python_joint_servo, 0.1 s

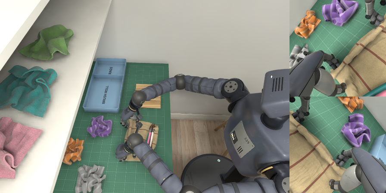R joints 50 45 -44 93 53 -87 30, 575 -285 802, -27 -1 -96, 96 3 -27, 44, tips 15 18 124, 24 77 125, 6 76 125, -10 40 66, -21 39 60. L joints 79 -1 -85 58 64 -72 40, 608 -91 802, -25 10 -96, -89 35 27, 43, tips 15 -18 124, 23 -74 125, 6 -76 125, -10 -41 66, -21 -39 59. Torso joints 588. Base. Camera 581 355 1840, -8 -62 -78, -99 12 0
right.servo_j([0.877, 0.791, -0.763, 1.623, 0.918, -1.519, 0.518])
right.gripper.move(0.044)
right.move_thumb(0.015, 0.018, 0.124)
right.move_index(0.024, 0.077, 0.125)
right.move_middle(0.006, 0.076, 0.125)
right.move_ring(-0.010, 0.040, 0.066)
right.move_little(-0.021, 0.039, 0.060)
left.servo_j([1.381, -0.026, -1.478, 1.015, 1.122, -1.263, 0.694])
left.gripper.move(0.043)
left.move_thumb(0.015, -0.018, 0.124)
left.move_index(0.023, -0.074, 0.125)
left.move_middle(0.006, -0.076, 0.125)
left.move_ring(-0.010, -0.041, 0.066)
left.move_little(-0.021, -0.039, 0.059)
torso.move(0.588)
base.move(0.000, 0.000, 0.000)

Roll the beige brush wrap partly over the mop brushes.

right.servo_j([0.829, 0.824, -0.751, 1.688, 0.880, -1.451, 0.540])
right.gripper.move(0.039)
right.move_thumb(0.016, 0.022, 0.124)
right.move_index(0.024, 0.076, 0.125)
right.move_middle(0.006, 0.075, 0.125)
right.move_ring(-0.010, 0.040, 0.063)
right.move_little(-0.021, 0.039, 0.057)
left.servo_j([1.367, 0.019, -1.497, 1.118, 1.051, -1.219, 0.774])
left.gripper.move(0.041)
left.move_thumb(0.015, -0.020, 0.124)
left.move_index(0.024, -0.074, 0.125)
left.move_middle(0.006, -0.075, 0.125)
left.move_ring(-0.010, -0.040, 0.066)
left.move_little(-0.020, -0.039, 0.059)
